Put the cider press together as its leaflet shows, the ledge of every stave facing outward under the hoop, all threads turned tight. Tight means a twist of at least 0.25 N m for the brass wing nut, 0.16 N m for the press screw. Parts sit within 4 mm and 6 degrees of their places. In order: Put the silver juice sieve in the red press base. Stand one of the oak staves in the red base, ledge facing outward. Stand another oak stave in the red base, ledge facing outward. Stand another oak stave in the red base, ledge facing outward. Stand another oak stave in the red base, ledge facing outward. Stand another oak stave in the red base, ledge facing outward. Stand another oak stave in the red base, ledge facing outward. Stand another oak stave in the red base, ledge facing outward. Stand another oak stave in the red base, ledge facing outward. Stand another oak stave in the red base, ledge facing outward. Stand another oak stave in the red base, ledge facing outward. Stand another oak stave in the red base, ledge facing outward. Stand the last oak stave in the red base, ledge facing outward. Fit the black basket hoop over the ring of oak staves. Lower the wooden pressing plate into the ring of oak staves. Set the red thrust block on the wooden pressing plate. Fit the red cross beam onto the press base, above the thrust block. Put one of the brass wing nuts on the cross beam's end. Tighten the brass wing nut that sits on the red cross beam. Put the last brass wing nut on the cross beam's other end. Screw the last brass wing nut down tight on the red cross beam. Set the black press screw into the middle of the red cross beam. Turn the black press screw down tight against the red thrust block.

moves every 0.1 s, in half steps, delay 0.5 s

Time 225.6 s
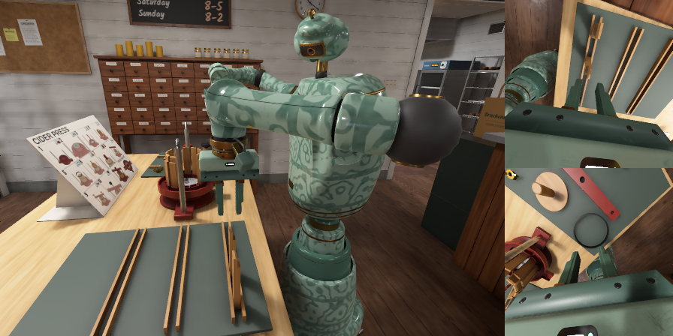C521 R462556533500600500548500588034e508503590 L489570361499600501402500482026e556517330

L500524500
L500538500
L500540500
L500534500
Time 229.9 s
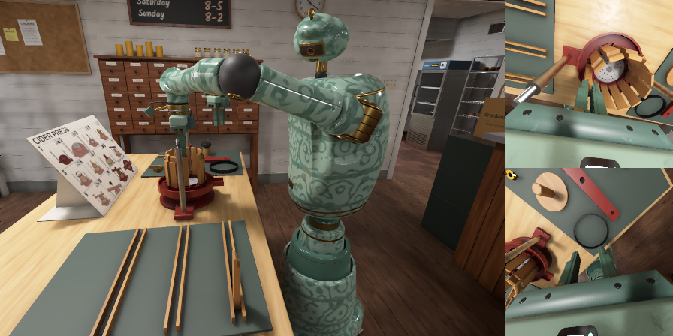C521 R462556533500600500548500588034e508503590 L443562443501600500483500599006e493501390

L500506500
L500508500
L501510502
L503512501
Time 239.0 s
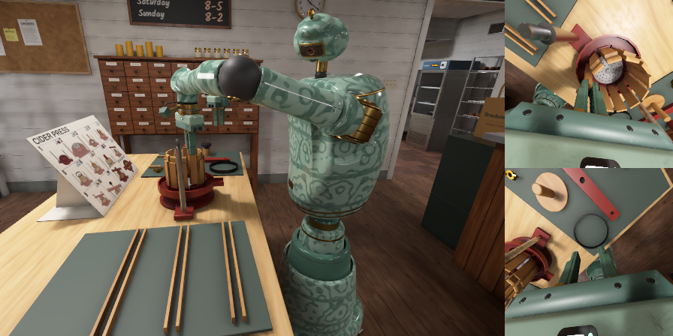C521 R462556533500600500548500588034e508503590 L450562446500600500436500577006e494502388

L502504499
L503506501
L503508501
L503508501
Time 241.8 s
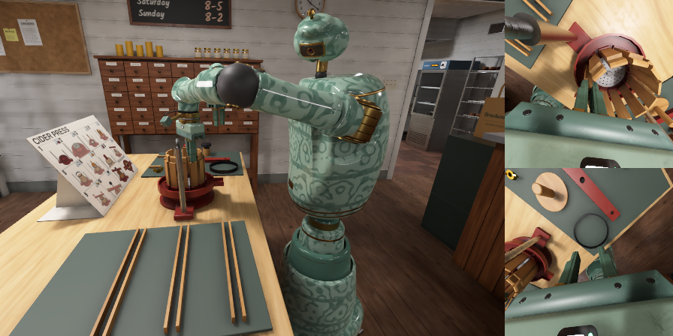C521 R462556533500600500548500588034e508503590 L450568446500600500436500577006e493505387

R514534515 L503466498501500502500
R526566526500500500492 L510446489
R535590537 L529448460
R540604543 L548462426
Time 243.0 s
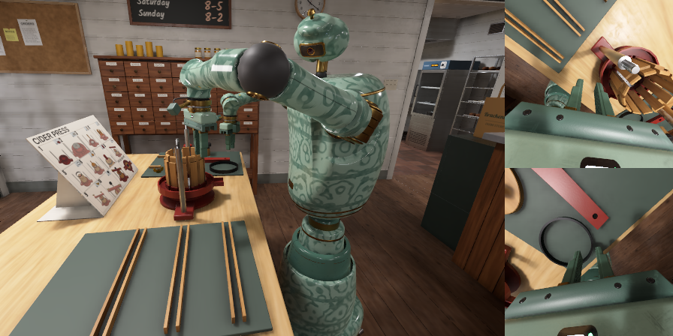C521 R475592546500600499547501588026e522522600 L466556421498600501436498577022e509498361

L519498471
hold
hold
hold
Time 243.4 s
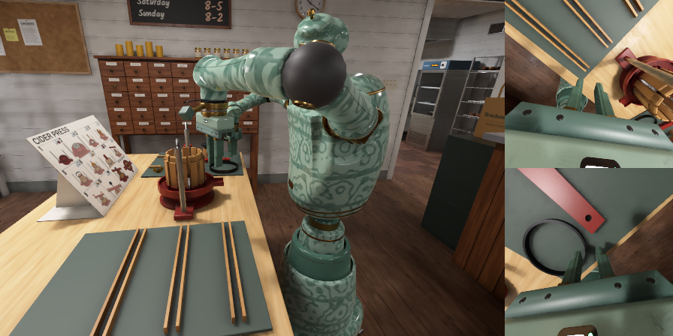C521 R476596547500600500547500588026e522523601 L478555400498600501436498577022e527500345

R497522495
R495544492
R496546493e484516494
R498536497e491516497
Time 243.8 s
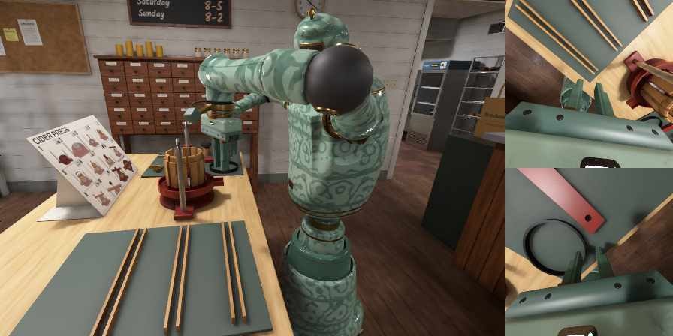C521 R476596547500600500547500588026e522523601 L481555397499600501436499577022e530501342

R500520500
R502506499498500501500
R502500499
R500498500500500500474
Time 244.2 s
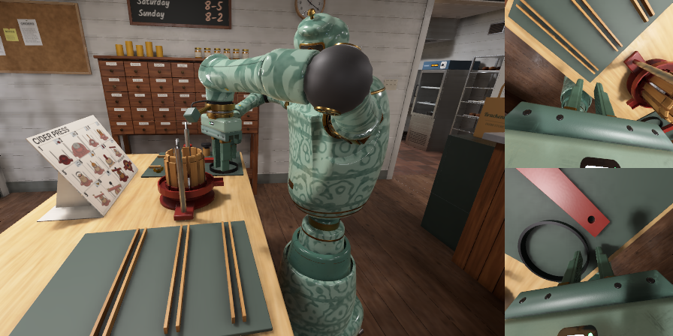C521 R475604546500600500547500588026e518524599 L481555396499600500436499577022e530501342

hold
hold
hold
hold
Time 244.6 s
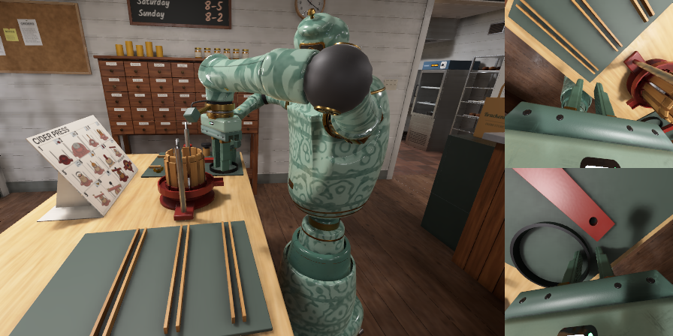C521 R475606546500600500547500588026e518525599 L481555397499600500436499577022e530500342

hold
R501466497
R501434490
R497416462
R492412432
R488412415
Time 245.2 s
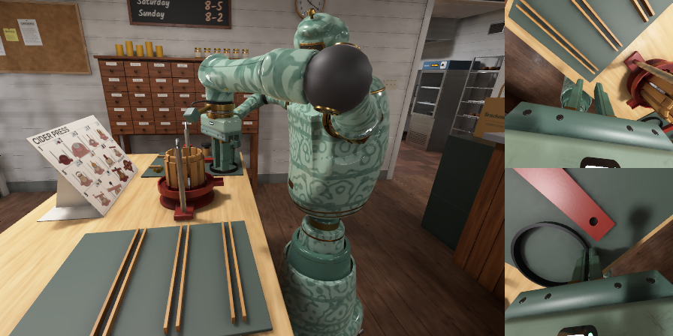C521 R475606546500600500547500588004e518525599 L481555397499600500436499577022e530500342

R488416410e431450452 Le502500499
R489416409
R489416409
R487416409
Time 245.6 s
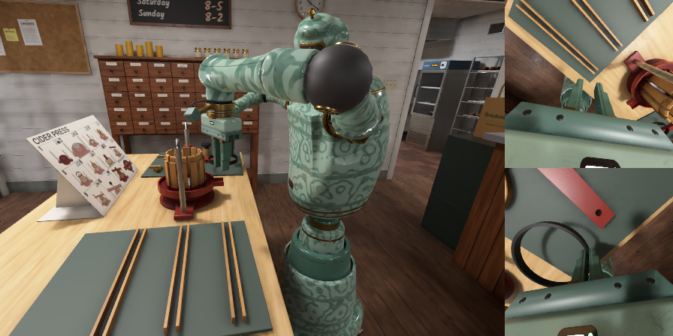C521 R474590538500600500548500588004e514521597 L481555397499600500436499577022e530500342

R487418409
R484424408497500499500
R483436414
R482462435
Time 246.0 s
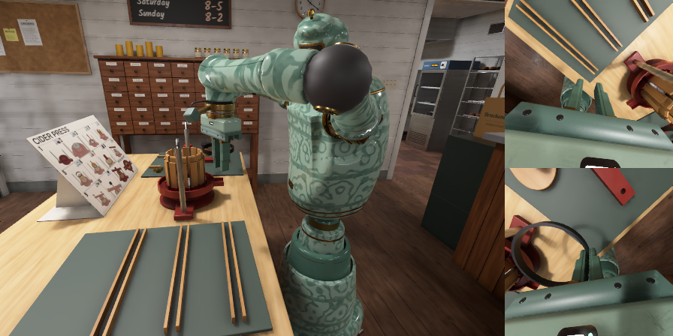C521 R471572518500600501548499588004e499510585 L481555397499600500436499577022e530500343

R481484455
R473496453
R459498440
R441498424
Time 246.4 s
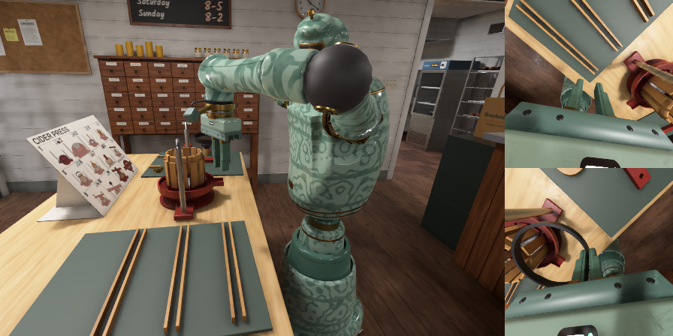C521 R467555499501600501548499588004e488500568 L481555396499600500436499577022e530500343

R430500417
R445514436
R467524464
R484516486
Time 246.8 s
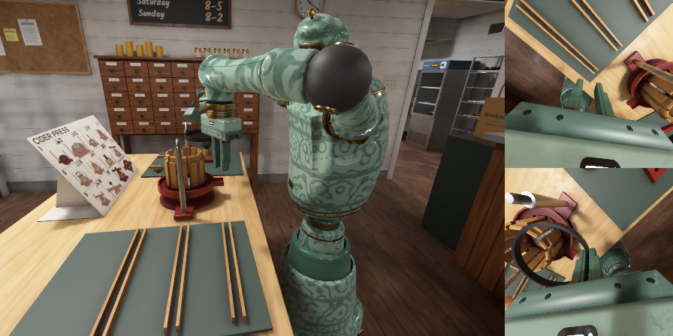C521 R461554487501600501548499588004e482498556 L481555397499600500436499577022e530500343

hold
hold
hold
R502498499
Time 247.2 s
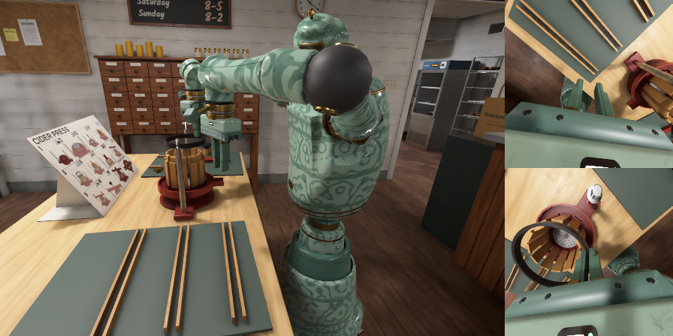C521 R449557473501600501548499588004e477499540 L481555396499600500436499577022e530500343

R502500496
R504502495
R503506498
R502508499
R500510500
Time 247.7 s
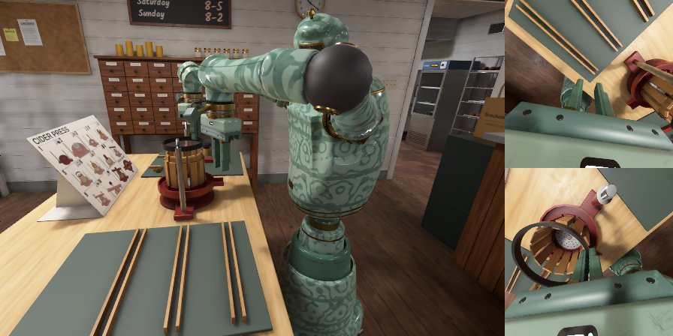C521 R448557472500600500548499588004e477500539 L481555396499600500436499577022e530500342

R501510502
R501510502
R500508500
R502508499
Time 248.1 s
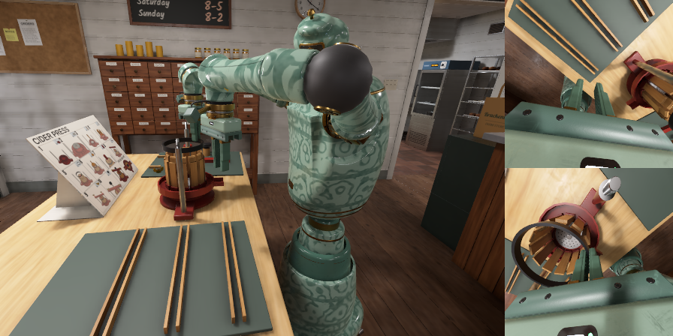C521 R449559472500600500548499588004e476501539 L481555396499600500436499577022e530500342

R502508499
R501508502
R501508502
hold
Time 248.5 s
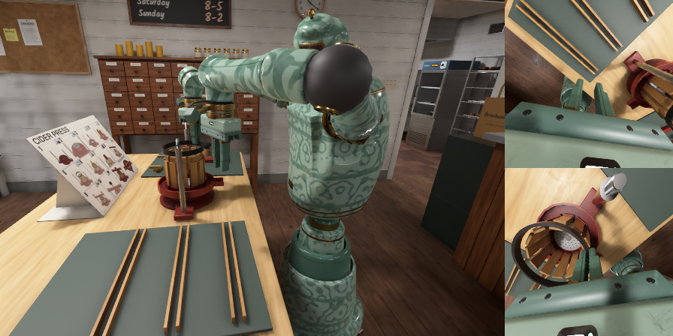C521 R449562472500600500548499588004e476502539 L481555397499600500436499577022e530500342

R502500499
hold
hold
R500498500500500500512
